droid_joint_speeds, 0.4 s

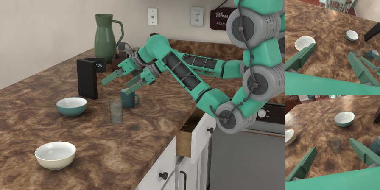R joints 6 -29 63 60 46 -54 154, 601 -210 177, 76 30 -57, 36 -93 0, 104. L joints -23 -21 41 101 141 84 -9, 538 74 319, 80 -8 -60, -10 -100 0, 104. Torso joints 602. Base. Camera -146 1435 798, 36 -87 -34, -93 -38 -1

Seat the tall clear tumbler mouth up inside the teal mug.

[-0.06, 0.34, -0.25, -0.31, 0.00, 0.26, -0.19, 0.00, 0.00, 0.00, 0.00, 0.00, 0.00, 0.00, 0.00, 0.00, 0.000, 0.000, 0.000, 0.000]
